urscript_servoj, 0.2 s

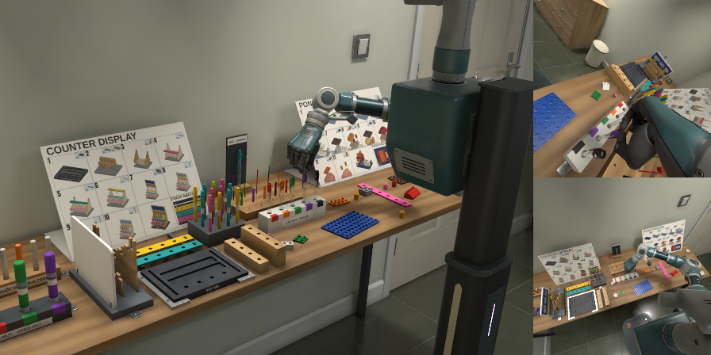R joints 62 36 -67 96 97 -73 -58, 490 -11 142, 6 2 -100, -30 95 0, 0, tips 17 37 107, 19 53 108, 6 44 70, -10 41 63, -22 40 57. Torso joints 710. Base. Camera -709 1152 785, 71 -60 -37, -64 -77 4
servoj([1.0868, 0.6313, -1.1675, 1.6683, 1.6862, -1.2828, -1.0045])
rq_move(255)
set_thumb([0.017, 0.037, 0.107])
set_index([0.019, 0.053, 0.108])
set_middle([0.006, 0.044, 0.070])
set_ring([-0.010, 0.041, 0.063])
set_little([-0.022, 0.040, 0.057])
set_torso([0.710])
set_base([0.000, 0.000, 0.0000])

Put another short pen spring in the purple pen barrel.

rq_move(240)
set_thumb([0.017, 0.030, 0.108])
set_index([0.018, 0.062, 0.108])
set_middle([0.006, 0.044, 0.072])
set_ring([-0.010, 0.041, 0.064])
set_little([-0.021, 0.040, 0.058])
set_base([0.000, 0.000, -0.0001])
